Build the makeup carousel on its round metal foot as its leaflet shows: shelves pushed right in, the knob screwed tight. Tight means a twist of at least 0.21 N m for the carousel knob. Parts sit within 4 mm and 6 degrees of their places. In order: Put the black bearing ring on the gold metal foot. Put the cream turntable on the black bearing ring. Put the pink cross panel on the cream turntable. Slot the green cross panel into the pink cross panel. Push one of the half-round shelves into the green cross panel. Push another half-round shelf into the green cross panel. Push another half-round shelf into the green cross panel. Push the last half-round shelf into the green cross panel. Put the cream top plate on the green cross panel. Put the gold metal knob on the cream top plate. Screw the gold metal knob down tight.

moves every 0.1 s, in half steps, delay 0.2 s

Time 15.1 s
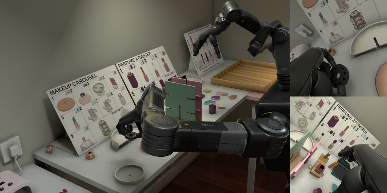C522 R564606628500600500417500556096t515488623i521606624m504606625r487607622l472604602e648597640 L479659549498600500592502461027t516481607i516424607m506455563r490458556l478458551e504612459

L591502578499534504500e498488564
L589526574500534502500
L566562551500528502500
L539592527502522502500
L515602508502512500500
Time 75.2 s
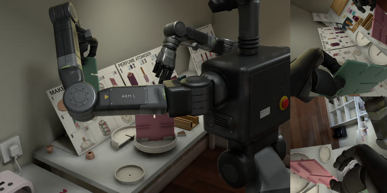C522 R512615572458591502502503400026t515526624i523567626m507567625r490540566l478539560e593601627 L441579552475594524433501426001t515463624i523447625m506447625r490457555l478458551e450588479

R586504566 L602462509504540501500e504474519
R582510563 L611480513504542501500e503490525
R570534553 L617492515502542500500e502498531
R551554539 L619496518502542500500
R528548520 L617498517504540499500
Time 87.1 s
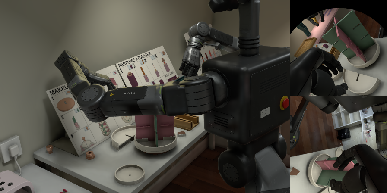C522 R536623592458591502502503400026t515526624i523567626m507567625r490540566l478539560e620609631 L451639573515599507403516484024t515473624i521434625m504433625r487434622l473432610e454609503

L504616501494498497500t500493499i500504499m500503500e513540510
L508602501t500499500i500501500m500501500
L508576501t500502501i500498500
L506538499
hold
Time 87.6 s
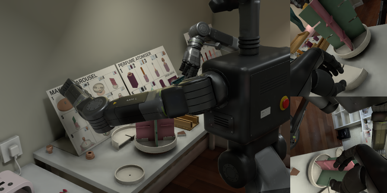C522 R536623592458591502502503400026t515526624i523567626m507567625r490540566l478539560e620609631 L452666573516599503403517482018t515469624i521437625m504435625r487434622l473432610e457619505

hold
hold
L506516501498502502500
L510536503
L512544502498502502500
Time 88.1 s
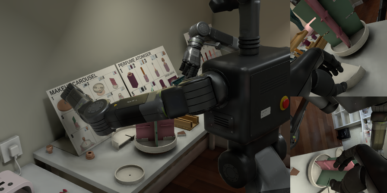C522 R537623592458591502502503400026t515526624i523567626m507567625r490540566l478539560e620609631 L452668573516599503403516482022t515472625i521435625m504435625r487434622l473432610e458620505

L508536501
L506528499
L504524499
L504514499
hold
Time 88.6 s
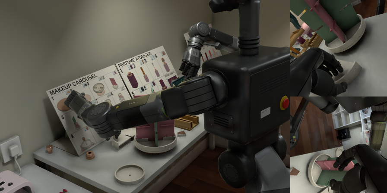C522 R536623592458591502502503400026t515526624i523567626m507567625r490540566l478539560e620609631 L454677573515599502403515483022t515472625i521435625m504435625r487434622l473432610e460624506

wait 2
Ri500501500
Rt499496501i500506501m500503500r500500501
Rt499484502i500518502m499513502r500498512l501499504
Rt500472501i499530501m499524502r498512541l501501526
Rt501469498i498530498m498528501r495544553l497524546
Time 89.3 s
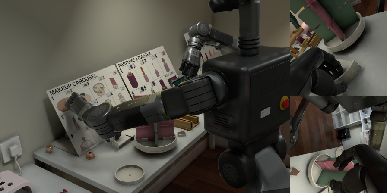C522 R536623592458591502502503400037t515521626i523574627m506571626r490539569l479538561e620609631 L454678573515599502403515483022t515472625i521435625m504435625r487434622l473432610e460624507

Rt501477497m498526498r497567538l492559538
Ri499509497r500547515l492562515
Rm499508498r502522500l496536498
Rr501510499l500512495
Rl501506497 Lt500496500i500502500m500503500r500503500l500503500
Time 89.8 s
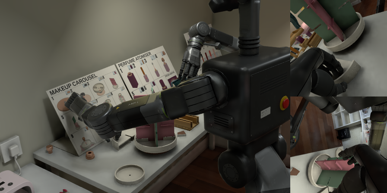C522 R536623592458591502502503400096t516489623i521603625m504605626r488599623l471599605e620609631 L454678573515599502403515483022t515472625i521435625m504435625r487434622l473432610e460624507

Rr500505499l501504498 Lt500494500i500504500m500505500r500505500l500505500
Rl500503499 Lt500494500i500504500m500505500r500505500l500506500
Lt500494500i500504500m500505500r500505500l500506500
Lt500494500i500504500m500505500r500505500l500506500
Lt500494500i500504500m500505500r500505500l500506500
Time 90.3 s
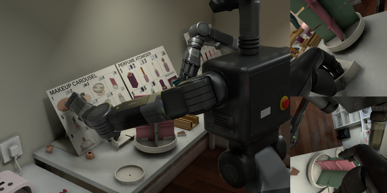C522 R536623592458591502502503400096t516488623i521602625m504606625r488607622l472603603e620609631 L454678573515599502403515483011t515465625i521439625m504440625r487440622l472439610e460624507

Lt500494500i500505500m500505500r500505500l500506500
Lt500499499i500505500m500505500r500501500
Lt500494498i500501499m500501499r500502499
Lt501486495i499504498m500502498r501502499
Lt502479493i499506497m500502498r501503499
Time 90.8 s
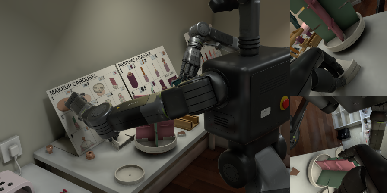C522 R537623592458591502502503400096t516488623i521602625m504606625r488607622l472603603e620609631 L454678573515599502403515483003t515462625i521444626m504446626r487444622l472446610e460624507

Lt502479492i499510497m500505498
Lt501481492i500511496
Lm501506497
hold
Lt500484494i499510496m501504498r500502499
Lt499487495i499508497
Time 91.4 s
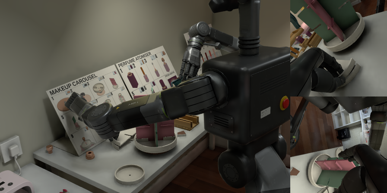C522 R536623592458591502502503400096t516488623i521602625m504606625r488607622l472603603e620609631 L454678573515599502403515483000t516459624i521443625m505445625r488445622l472446610e460624507

hold
R504498501
R526498518 L500488498m500503498r500501500
R555498542e563494496 L502478498
R579498561 L502458500
R584498564 L502442500
R561500544 L486424502500492500500r500503499
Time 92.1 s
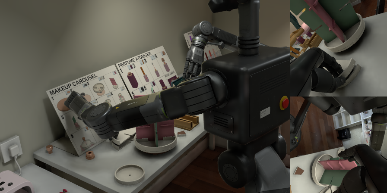C522 R544622598458591502501503400096t516488623i521602625m504606625r488607622l472603603e630608630 L454675573515599502403515483001t516459624i521442625m505445625r487445622l472446610e459623506

R529498522 L467410502500482498500
L463400507502472498500t500486495i500510497m500505499e481456487
L472396512502466498500t500484494i500511496m500505498r501504498e481456479
L497402520502462498500t500482493
L525406525502460498500i499512495m500505497
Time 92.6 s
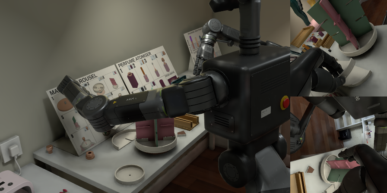C522 R552623605458591502502503400096t516488623i521602625m504606625r488607622l472603603e638608629 L448654575515599505407516468000t516459624i521442626m504445626r487445622l472446610e456615503

L552418531502460498500r500502499
L568424535502460498500
L578430536502458498500
L580430537502458498500
L582430537502458498500e494478487
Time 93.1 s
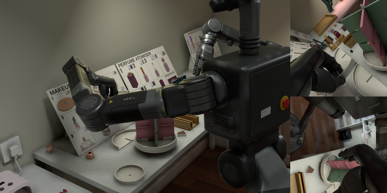C522 R552623604458591502502503400096t516488623i521602625m504606625r488607622l472603603e638608629 L459635583513599511423517439000t516459624i521442625m504445625r487445622l472446610e453612495

L582430539502458498500e494470499
L582430539502458498500
L584430539504458499500
L584430537504460499500
L584430537502460498500
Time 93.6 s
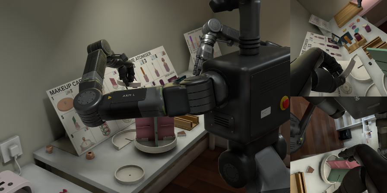C522 R552623604458591502502503400096t516488623i521602625m504606625r488607622l472603603e638608629 L478619593509598516448518417000t516459624i521442625m504445625r487445622l472446610e452605496

L582430537502458498500
L580434537502460498500
L557452526502470498500
L529474512
Lt499483493
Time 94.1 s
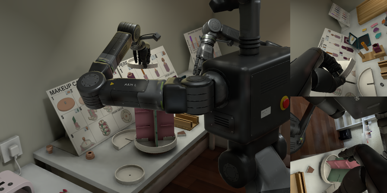C522 R552623605458591502502503400096t516488623i521602625m504606625r488607622l472603603e638608629 L497604602504598519476520405000t516459624i521442625m504445625r487445622l472446610e454594507

hold
L499498496502500500500
hold
hold
hold
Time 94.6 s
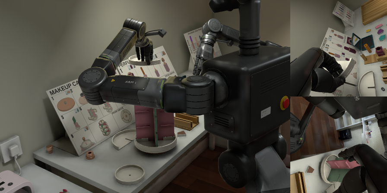C522 R552623604458591502502503400096t516488623i521602625m504606625r488607622l472603603e638608629 L497603602504598520478520405000t516459624i521442625m504445625r487445622l472446610e455594508

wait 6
B500500501
B498497506
B496493514
Lt498483494r500503499 B493488524
L504496499 B491483534
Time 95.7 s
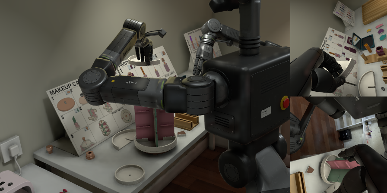C522 R551623604458591502503503400096t516488623i521602625m504606625r488607622l472603603e637608630 L497603601504598520480520404000t516459624i521442625m504445625r487445622l472446610e456594506

B488478544
B486474553
B484470561
B482467566
B481464573
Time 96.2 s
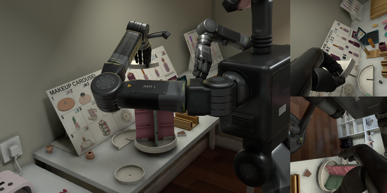C522 R550623601458591495520503402096t516488623i521602625m504606625r488607622l472603603e629608640 L496603589500598521496521402000t515459625i520442625m504445625r487445622l472446610e471594488

B480461578
B480460581
B479459583
B479458585
B478458585
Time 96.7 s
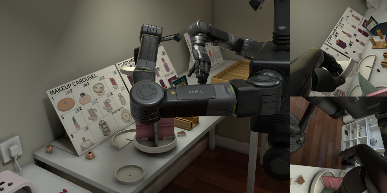C522 R547623595461591483546503411096t516488623i521602625m504606625r488607622l472603603e613608655 L499603569494598520523520405000t515459625i520442625m504445625r487446622l472446610e503594465

B479458584
B479460580
B480461577
B481464572
B483467567
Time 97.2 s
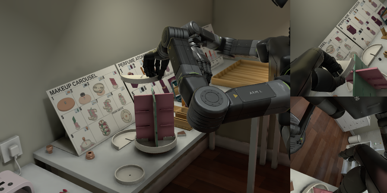C522 R547623588468591473570503429096t516488623i521602625m504606625r488607622l472603603e592608665 L509603549489598517550520416000t515459625i520442625m504445625r487446622l472446610e543594451

B485471558
B486474552
B488479543
B491484535
B493488525
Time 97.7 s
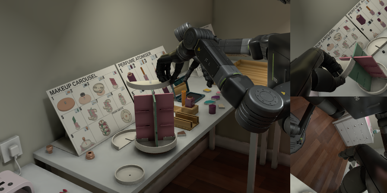C522 R547623584474591467583503444096t516488623i521602625m504606625r488607622l472603603e576608668 L518603538486598515566520428000t515459625i520442625m504445625r487446622l472446610e571594449

B496493513
hold
hold
Lt498483493m500504498r501504498
hold
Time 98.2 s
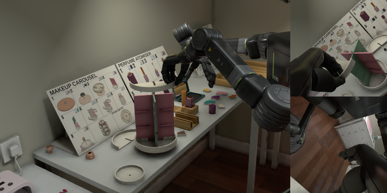C522 R548623583476591466586503449096t516488623i521602625m504606625r488607622l472603603e572608668 L520603535485598514569520431000t515459625i520442625m504445625r487446622l472446610e578594449

hold
hold
hold
hold
hold
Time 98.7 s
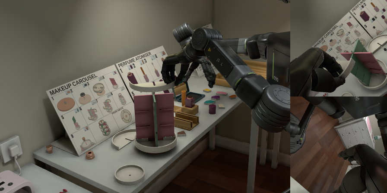C522 R548623583476591466586503448096t516488623i521602625m504606625r488607622l472603603e572608668 L520603535485598514569520431000t515459625i520442625m504445625r487446621l472446610e578594449

hold
R480518532503514494500t499507501i500499500m500498500r500498500l500498501
R455538563506528487500t499512501i500494500m500492500r500492500l500494503
R438552587506536483500t500515501i500491500m500488500r500488500l500490505
R438552587507536481500t500513500i500492499m500488500r500488500l500489504
R440552585508538483500t500512500i500491499m500488500r500488500l500488502
R438552585508538483500t500514500i500489500m500488500r500488500l500489501
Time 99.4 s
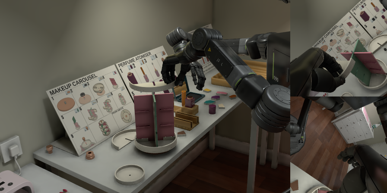C522 R538631597479594473574497433075t515504624i521592626m504595625r488595622l473592608e579610673 L520603535485598514569520431000t515459625i520442625m504445625r487446621l472446610e578594449

R438552585506538483500t500515500i500488500m500488500r500488500l500488500e517500512
R438550585505536480500t500512500i500488500m500488500r500488500l500488500
R438550585504538482500t500509500i500488500m500488500r500488500l500489500
R438552585502538482500t500508500i500488500m500488500r500488500l500496500 Li500512495r500502499
R438552585500536482500t500502500i500495500m500490500r500490500l500496500
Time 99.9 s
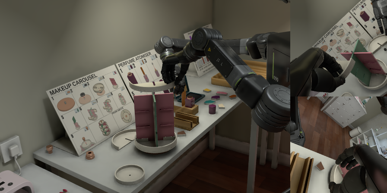C522 R523644618488598483548490413037t515523624i521575626m504575625r488576622l473572609e582611676 L520603535485598514569520431000t515459625i520442625m504445625r487446621l472446610e578594449

R438552587500536482500t500503500i500495500m500495500r500495500
R438552585500536482500m500500499r500497500
R441552579500536482500t501508498i500494499m500499499
R456560557500528486500t500502499i500498499m500499500
R474564531501516492500t500506498i500496499m500497500
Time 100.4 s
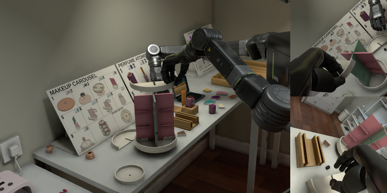C522 R508658639499599484518484403022t515529624i521565625m504567625r488566622l472568609e576614670 L520603535485598514569520431000t515459625i521442625m504445625r487445622l472446610e578594449

R489544509502506498500t499497501i500502501m500500501
Rt500501500i500500501m500501500
Rt500496501i500502500m500500501
Ri500501500m500499500
R502498498m500499500
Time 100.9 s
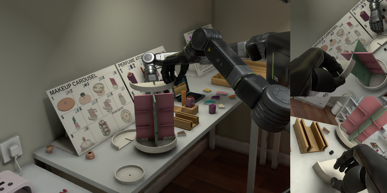C522 R505667643502599484510484402019t515531624i521564625m504566625r488566622l472568609e573617666 L520603535485598514569520431000t515459625i521442625m504445625r487445622l472446610e578594449

R503510494
R502528488e497506494
R502540486
R502538488
R503532490
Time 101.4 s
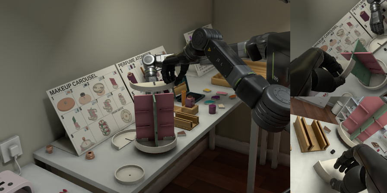C522 R505671642502599484510484402022t515528624i521565626m504565625r488566622l472568609e572618665 L520603535485598514569520431000t515459625i521442625m504445625r487445622l472446610e578594449

R503526492
R503520494
hold
hold
hold
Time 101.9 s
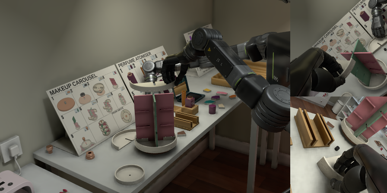C522 R505678640502599484510484402022t515528624i521565626m504565625r488566622l472568609e572621663 L520603535485598514569520431000t515459625i521442625m504445625r487445622l472446610e578594449

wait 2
R502496498
hold
R503494496
hold
R502496498
hold
Rt500502500i500497500m500497500r500497500l500497500
Rt500504500i500495500m500495500r500495500l500495500
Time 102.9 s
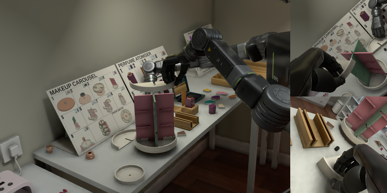C522 R505678640501599484510484402022t515528624i521565626m504565625r488566622l472568609e572621663 L520603535485598514569520431000t515459625i521442625m504445625r487445622l472446610e578594449

Ri500494500m500495500r500495500l500495500
Rt500504500i500494500m500495500r500495500l500495500 Lt498484493r501504498
Rt500503500i500494500m500495500r500495500l500495500
Rt500503500i500494500m500495500r500495500l500495500
Rt500503501i500494500m500495500r500495500l500494500
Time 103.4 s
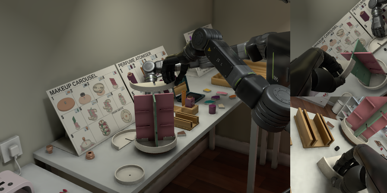C522 R505678640501599484510484402009t515533624i521557626m504558625r488558622l472560609e572621663 L520603535485598514569520431000t515459624i521443625m504445625r487445621l472446610e578594449

Rt500504500i500495499m500495500r500495500l500494500
Rt500505500i500498499m500496500r500496500
Rt500507498i499495498m500499499r500493500l501494500
Rt501514495i499492497m500499498r500497499
Rt502517494i499490497m500498498r500496498
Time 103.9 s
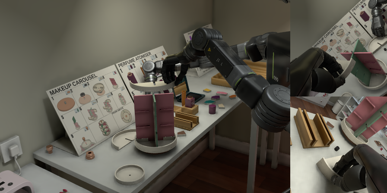C522 R505678640501599484510484402002t515535625i521553626m504552626r487553623l472552610e572621663 L520603535485598514569520431000t515459624i521443625m504445625r487446621l472446610e578594449

R502496498t501513495i499491497r500497498
R502486498r500497499
R502474498
R502454498
R502436498
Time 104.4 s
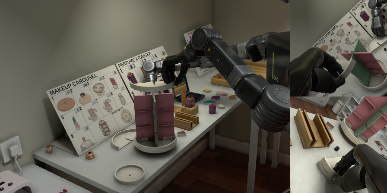C522 R505676640502599484510484402001t516536624i520553626m504552624r487551622l473549609e572620664 L520603535485598514569520431000t515459624i521443625m504445625r487446621l472446610e578594449

R502412498500508500500
R505398495500516500500t500513495i500490496r501496498e525464538
R508398483498528502500t500515495i500489496e540462550
R516414468498534502500t500517494i499488495e552472551
R523438451496540501500t500518493
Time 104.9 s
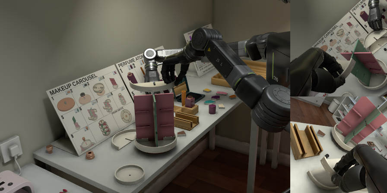C522 R505657639500599485501485401001t516537624i521553626m504552624r487551622l473549609e577613671 L520603535485598514569520431000t515459624i521443625m504445625r487446621l472446610e578594449

R526462439496540501500
R527480431496542501500m501498499
R528488427496542503500
R530496425496542503500
R532500426496542503500
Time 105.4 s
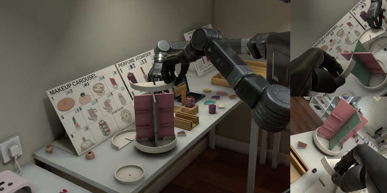C522 R510648626493598484469483407000t516537624i520553626m504552624r487551622l473549609e590610681 L520603535485598514569520431000t515459624i521443625m504445625r487446621l472446610e578594449

R529506429496542501500t499516494i500487495r501495498
R527514431496540501500 Lt499484494r500503499
R522530438496534501500
R515542447498526502500
R508534467
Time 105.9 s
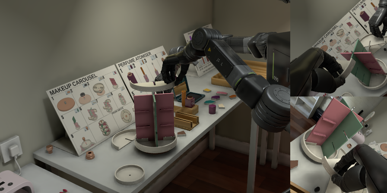C522 R516651609486598485441480422000t516537624i521553626m505552624r487551622l473549609e596608684 L520603535485598514569520431000t515459624i521443625m504445625r487445622l472446610e578594449

R504514484500506502500
hold
hold
hold
R501496492495494505500
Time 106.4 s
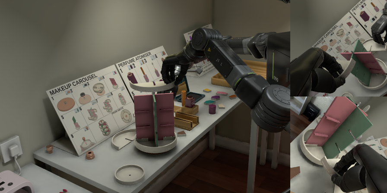C522 R517656605485598485436479426000t516537624i521553626m505552624r487551622l473549609e595610684 L520603535485598514569520431000t515460624i521443625m504445625r487445622l472446610e578594449

R498498486492490511500
R498498484492490511500
R502498486r501494497
R504496488
R503496490
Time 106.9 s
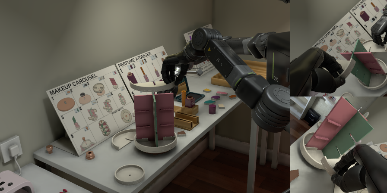C522 R516656603481596480441472424000t516537624i521553626m505552624r487551622l473549609e596611684 L520603535485598514569520431000t515460624i521443625m504445625r487445622l472446610e578594449

R503496492e496494499
R503496492
R501496490
R502498486
R503496476
